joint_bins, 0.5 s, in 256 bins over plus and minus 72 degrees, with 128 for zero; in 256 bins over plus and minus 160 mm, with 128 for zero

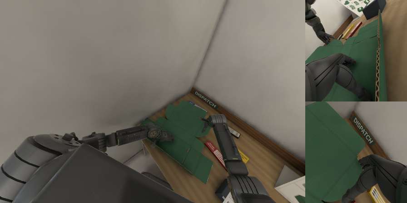R joints 28 13 -27 69 8 -68 35, 580 -179 81, -18 4 -98, 96 -21 -19, 81, tips 12 -10 103, 17 95 102, 3 89 106, -10 90 102, -24 88 86. L joints 14 28 -53 88 48 -40 -29, 393 47 13, -1 -4 -100, -45 89 -4, 81, tips 13 11 103, 18 -89 104, 4 -89 105, -11 -90 102, -24 -88 86. Torso joints 892. Base. Head 24 49. Camera 124 31 758, 59 26 -76, 40 -92 0

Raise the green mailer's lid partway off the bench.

102 153 133 184 148 133 117 226 128 128 128 129 125 128 128 128 128 128 128 128 128 128 128 128 128 128 128 128 128 128 255 128 128 128 128 128 128 127 127 128 128 128 128 128 128 128 128 128 128 128 128 128
